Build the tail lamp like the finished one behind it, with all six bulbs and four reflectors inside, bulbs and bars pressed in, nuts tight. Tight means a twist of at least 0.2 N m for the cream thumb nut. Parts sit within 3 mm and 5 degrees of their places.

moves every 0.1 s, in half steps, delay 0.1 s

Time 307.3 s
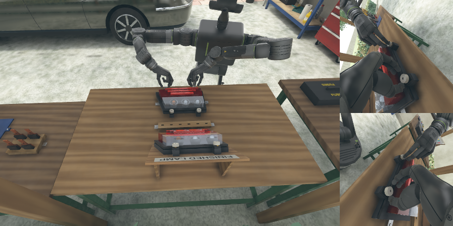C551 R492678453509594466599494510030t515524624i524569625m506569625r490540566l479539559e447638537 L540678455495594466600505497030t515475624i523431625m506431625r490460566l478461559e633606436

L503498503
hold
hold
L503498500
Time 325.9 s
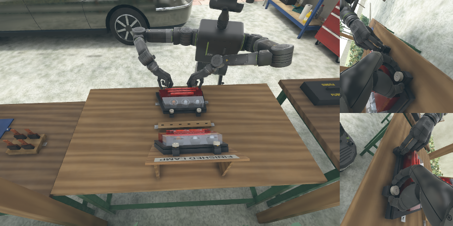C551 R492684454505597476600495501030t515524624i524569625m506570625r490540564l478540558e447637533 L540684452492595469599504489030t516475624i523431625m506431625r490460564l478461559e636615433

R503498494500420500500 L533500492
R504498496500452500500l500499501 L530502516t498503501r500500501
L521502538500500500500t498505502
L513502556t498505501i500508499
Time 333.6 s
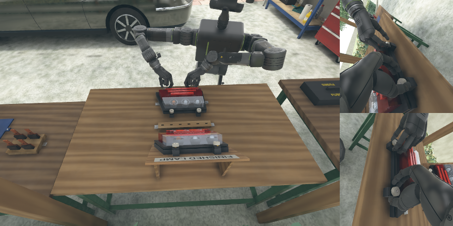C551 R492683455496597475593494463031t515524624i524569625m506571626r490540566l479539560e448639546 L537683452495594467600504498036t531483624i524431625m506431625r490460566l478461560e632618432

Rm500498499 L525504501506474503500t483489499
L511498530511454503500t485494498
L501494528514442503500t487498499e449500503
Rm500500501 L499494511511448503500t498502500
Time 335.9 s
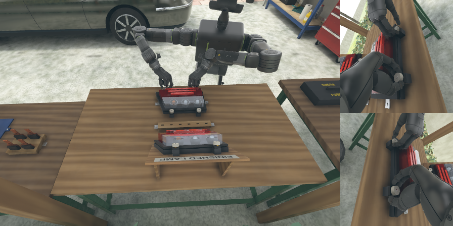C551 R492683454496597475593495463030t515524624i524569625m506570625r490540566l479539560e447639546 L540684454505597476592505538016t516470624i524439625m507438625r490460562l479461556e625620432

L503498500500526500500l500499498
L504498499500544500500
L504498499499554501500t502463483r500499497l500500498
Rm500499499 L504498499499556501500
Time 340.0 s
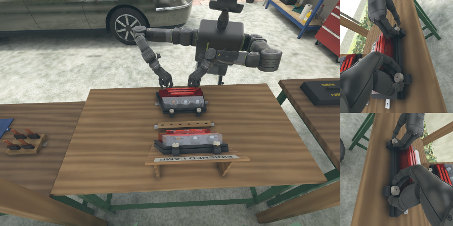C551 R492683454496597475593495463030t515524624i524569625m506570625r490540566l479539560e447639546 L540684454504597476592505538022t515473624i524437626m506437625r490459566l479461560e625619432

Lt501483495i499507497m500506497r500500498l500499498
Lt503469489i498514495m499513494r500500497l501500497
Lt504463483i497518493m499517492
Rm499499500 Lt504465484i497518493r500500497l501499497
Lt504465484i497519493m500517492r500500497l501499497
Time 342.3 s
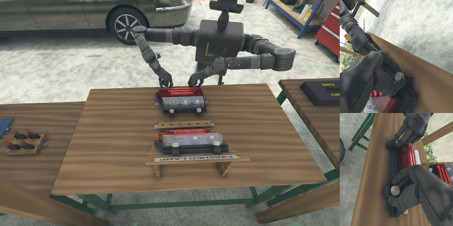C551 R492683454496597475593495463030t515524624i524569625m506570625r490540566l479539560e447639546 L540684454486597480593506463017t527469623i524435626m506440625r490457556l478458551e641618432

Lt499502500i500498500m501498500
Lt499503500i500496500m500496500
Lt493506501i500495500m500491500r500500503l500501504
Lt490507501i500497500m500492500r500501504l500501503
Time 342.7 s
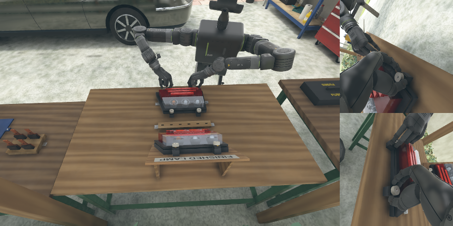C551 R492683454496597475593495463030t515524624i524569625m506570625r490540566l479539560e447639546 L540684454486597480593505463024t525473624i524431626m506435625r490457556l478459552e641618432

Lt491504501m500495500r500502507l501502506
Lt495501500r500501503l500501503
Rm501499500 L503498503500484500500i499501500r500500502l500500503
L503498506500460500500t497499500r500500502l500500502
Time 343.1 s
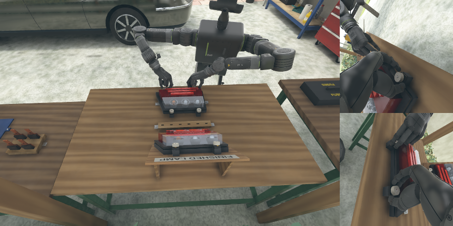C551 R492683454496597475593495463030t515524624i524569625m506570625r490540566l479539560e447639546 L540684454487597479594505466031t517476624i524430626m506430625r490459562l478460557e640618432

L501498507499438499500
Rm500499500 L497496506500424500500t499500500r500500502
L496496504500414500500r500500502l501500501e432498502
L497498503500408503500
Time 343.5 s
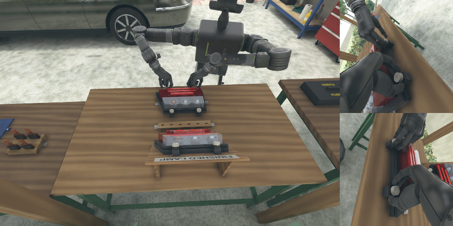C551 R492683454496597475593495463030t515524624i524569625m507570625r490540566l479539560e447639546 L540684454499597476599504513030t515476624i523431626m506430625r490459564l478460558e632617432

Rm499498500 L499496501499430501500
L500498503499464501500r500501501l500501501
L503498500
hold
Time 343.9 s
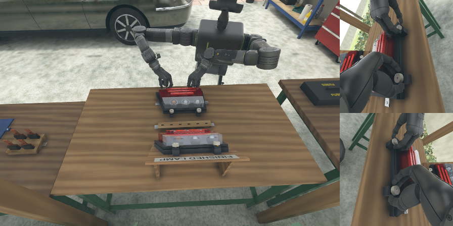C551 R492683454496597475593495463030t515524624i524569625m506570626r490540566l479539560e447639546 L540684454505597476590506544030t515476624i523431626m506430625r490460566l478461560e623617433

hold
Rm500499499 Lt500497500i500504499m500503500
Lt500495500i500506499m500504500
Li500505500m500504500
Lt500496500i500504500m500504500
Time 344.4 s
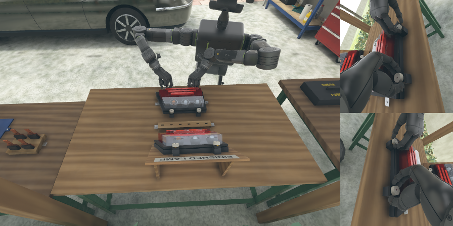C551 R492683454496597475593495463030t515524624i524569625m506570625r490540566l479539560e447639546 L540684454506597476590506544024t515473624i523435625m506433625r490460566l478461560e623617433

Lt500501500i500499500m500504500
Lm500504500
Lm500504500
Lt500499500m501500500
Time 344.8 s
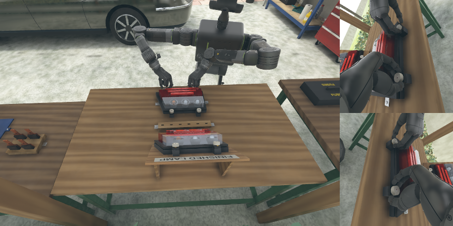C551 R492683454496597475593495463030t515524624i524569625m506570625r490540566l479539560e447639546 L540684454506597476590506544022t515473624i523435625m506438625r490460566l478461560e623617433

Lt501487497i499506499m500505498r500500499l501499498
Rm501499500 Lt502480495i499509498m500507497r500500497
Lt502482495m499508497l501499497
Lt502480493i499509497m499509496r500500497
L501498501500504500500t503477491i499511496m499511494r500500497l501500498
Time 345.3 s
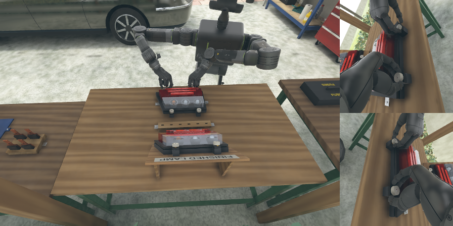C551 R492683454496597475593495463030t515524624i524569625m507570625r490540566l479539560e447639546 L540684454506597476590506544018t515470624i523437625m506438625r490460563l479460557e623617433

L501498501500524500500t503475490i498512495m500512494r500500497l500500498
L504498502500546500500i498512496m500511495r500500497l500500498e546500494
Rm499499499 L504496502500560500500t503473490i498512496m500511495r500500497l500500498
L504496502500562500500t501470488i498515495m500513494l500499498
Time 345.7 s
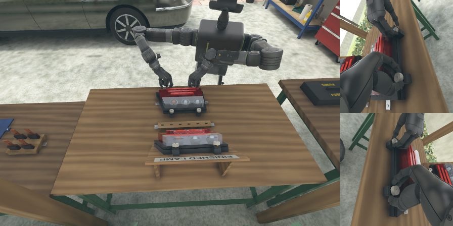C551 R492683454496597475593495463030t515524624i524569625m507570625r490540566l479539560e447639546 L540684454501597475597505525016t517469624i523436625m506439624r490460560l479460555e630617432

L503498503500562500500t500468486i498518493m500514493r500499497l500499498
Rm500499500 L504498504500562500500t498467484i498520492m500515492l500499498
L504498504500564500500t495467484l500499498e531484504
L503498506501558501500t492468485m500513493r500499499
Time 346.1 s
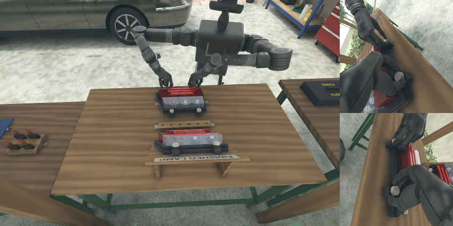C551 R492683454496597475593495463030t515524624i524569625m506570625r490540566l479539560e447639546 L540684453492597476599504484013t524467623i524436625m506442624r490459557l478459552e639616432

L502498509501538501500
Lt487470486i496521492m500511494r499498499
hold
Rm500499500 Lt485470486m500510494
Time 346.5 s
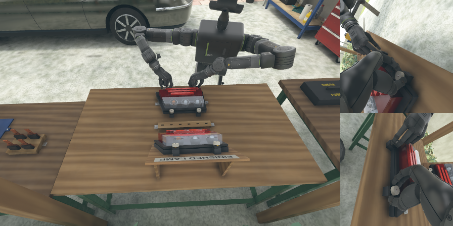C551 R492683454496597475593495463030t515524624i524569625m506570625r490540566l479539560e447639546 L540684453487597479593505464012t527466622i525435625m506443624r490458556l478458551e640615432

Rt500499500i500501500m500499500 Lt487470486i497520492m500510494
Ri500502500m500501500 Lt494486495i498510497m500505497
Lt501500500i500499500m501500500
Rm500501500 Lt500501500m500499500
Rm500501500 Lt500501500i500498500m500498500
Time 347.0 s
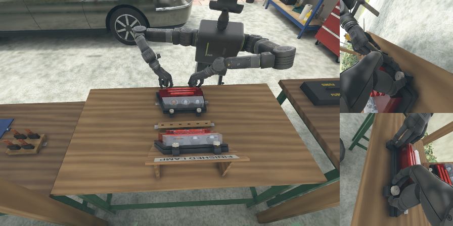C551 R492683454496597475593495463033t515523624i524571625m506571625r490540566l479539560e448639546 L540684453486597479593505463016t528468623i524434625m506442625r490457556l478458551e640615432

Lt499501500i500498500m500498500
Lt499502500i500497500m500497499
Lt494507501i500495500m500490500r500501502l500500502
Lt491508501i500497500m501488500r500502506l500501504
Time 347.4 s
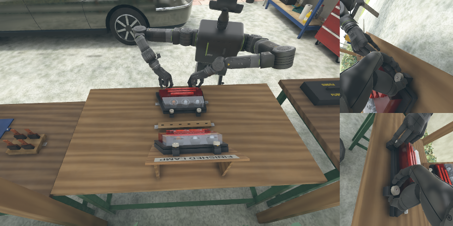C551 R492683455496597475593495463033t515524624i524571625m506572625r490540566l479539560e447639546 L540684454486597479593505463023t526471623i524431625m506436624r490457556l478458551e640615432

Lt491506501r500501504l501502506
Rm500499500 Lt494502500m501497500r500501503
R501492501 L503492500t496501500i499500500m500501500r501502503l500500503
R501486501 L503486500r501502504l500500502
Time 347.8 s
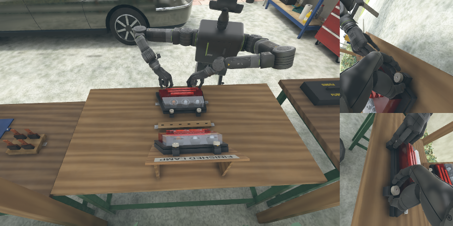C551 R492683454496597475593495463033t515524624i524571625m506571625r490540566l479539560e447639546 L540684454487597480593505463033t517477624i524429625m507428625r490460562l478460557e640615432

R503474503 L501474501r500501503e500482506
R503464503 L501464501r500499503l501501502e504476507
R503466503 L501466501
hold
